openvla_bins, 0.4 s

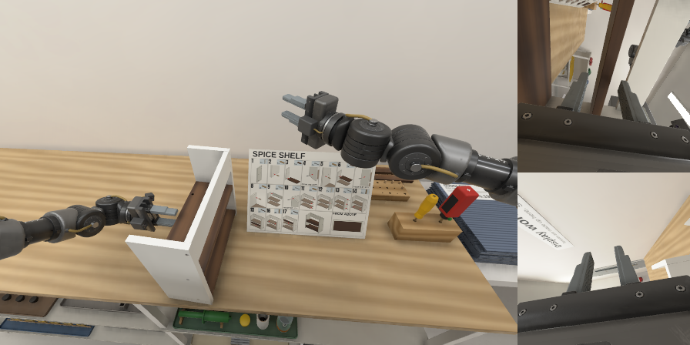R 72 -163 536, -62 -51 60, 1 75 66, 32. L -248 135 645, 99 9 -10, 0 -74 -67, 45. Base. Head 5 42. Camera 694, 0 -74 -67

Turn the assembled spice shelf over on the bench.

128 128 128 128 128 128 74 167 131 124 128 128 128 104 128 128 128 128 128
